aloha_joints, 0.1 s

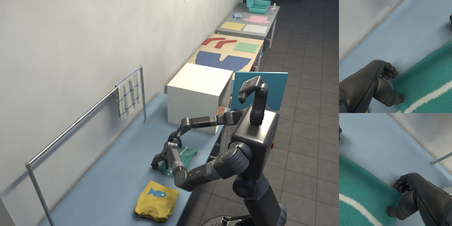R joints 41 29 -53 73 34 -59 32, 547 -204 25, -15 -1 -99, 99 8 -15, 55, tips 15 12 124, 21 82 125, 4 82 125, -13 83 122, -28 85 109. L joints 44 7 -61 67 17 -71 58, 529 22 26, -16 -1 -99, -98 -9 16, 55, tips 15 -12 125, 22 -82 125, 3 -82 126, -13 -83 121, -28 -84 110. Torso joints 393. Base. Camera -201 1190 1439, 40 -71 -58, -87 -49 -2
[0.763, 0.129, -1.060, 1.171, 0.295, -1.247, 1.007, 0.58, 0.015, -0.012, 0.125, 0.022, -0.082, 0.125, 0.003, -0.082, 0.126, -0.013, -0.083, 0.121, -0.028, -0.084, 0.110, 0.712, 0.513, -0.929, 1.274, 0.595, -1.034, 0.558, 0.58, 0.015, 0.012, 0.124, 0.021, 0.082, 0.125, 0.004, 0.082, 0.125, -0.013, 0.083, 0.122, -0.028, 0.085, 0.109, 0.393, 0.000, 0.000, 0.000]

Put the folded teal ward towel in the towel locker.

[0.761, 0.127, -1.060, 1.161, 0.294, -1.239, 1.006, 0.58, 0.015, -0.011, 0.125, 0.021, -0.082, 0.125, 0.004, -0.082, 0.126, -0.013, -0.083, 0.121, -0.028, -0.084, 0.110, 0.709, 0.508, -0.930, 1.264, 0.591, -1.026, 0.557, 0.58, 0.015, 0.011, 0.124, 0.021, 0.082, 0.125, 0.004, 0.082, 0.125, -0.013, 0.082, 0.122, -0.028, 0.084, 0.109, 0.393, 0.000, 0.000, 0.000]
